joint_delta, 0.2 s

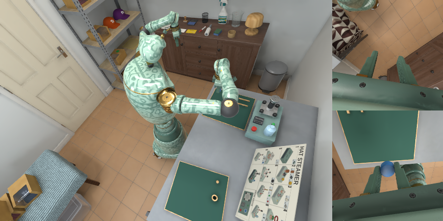R joints 104 48 -92 116 -119 111 77, 419 -199 210, 0 1 -100, -71 -70 0, 28. L joints 105 72 -76 116 159 -141 85, 380 355 293, -1 0 -100, 28 96 0, 42. Torso joints 372. Base. Camera -55 -774 1072, 8 57 -81, 90 -40 -19

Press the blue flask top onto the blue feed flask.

R499502500500500499499492 L501498499500501499503500 B501501537
